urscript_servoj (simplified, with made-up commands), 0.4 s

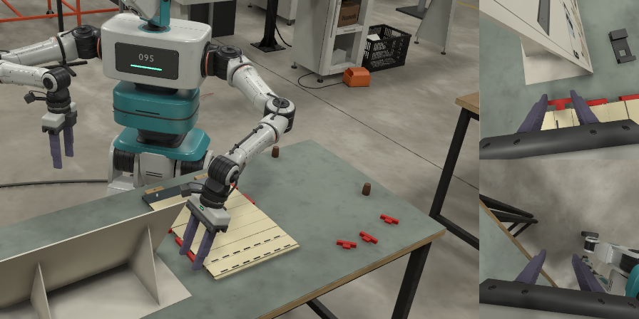R joints 75 51 -75 126 -95 99 -16, 358 -192 99, 0 0 -100, -100 2 0, 64. L joints 79 43 -86 66 92 -67 -24, 624 284 38, 22 -22 -95, -71 -71 1, 56. Torso joints 390. Base. Camera 1725 545 1006, -85 -12 -50, -19 98 8
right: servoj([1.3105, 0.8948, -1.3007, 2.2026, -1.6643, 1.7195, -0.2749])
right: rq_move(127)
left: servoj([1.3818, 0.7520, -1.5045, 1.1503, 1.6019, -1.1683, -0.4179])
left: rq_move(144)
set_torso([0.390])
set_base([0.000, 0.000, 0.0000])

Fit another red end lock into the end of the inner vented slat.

right: servoj([1.3098, 0.8939, -1.3016, 2.1996, -1.6646, 1.7191, -0.2768])
left: servoj([1.3346, 0.7337, -1.5032, 1.1192, 1.5890, -1.1241, -0.4334])
left: rq_move(156)
set_base([0.000, 0.000, -0.0001])
